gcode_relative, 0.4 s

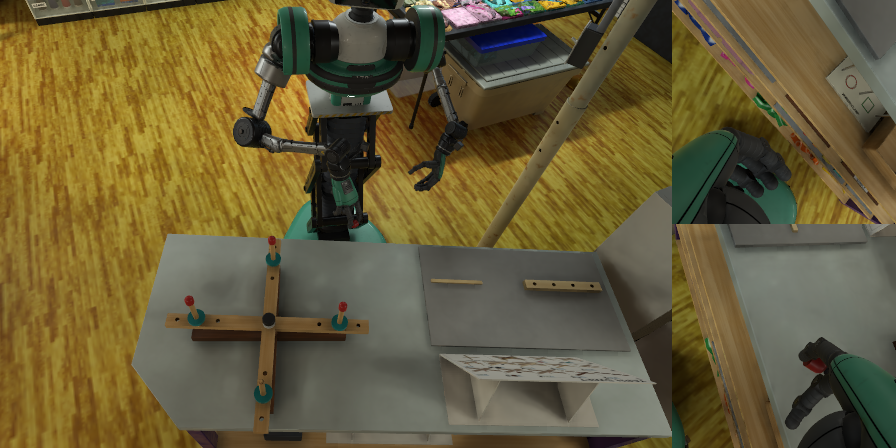R 351 -87 984, -33 -17 -93, 82 44 -38, 76, tips 15 6 124, 22 129 107, 4 65 125, -13 131 104, -28 67 109. L 224 218 915, 7 -91 -42, -50 -40 77, 52, tips 15 -13 124, 21 -80 125, 4 -81 125, -12 -80 121, -27 -83 110. Base. Camera 1211 -338 2077, -57 16 -80, 17 98 8

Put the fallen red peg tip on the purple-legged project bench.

T1 G91 G1 X0.0 Y0.0 Z0.0 A0.0 B0.0 C0.0 S75.9
M100 (base) 4.8 7.2 0.7
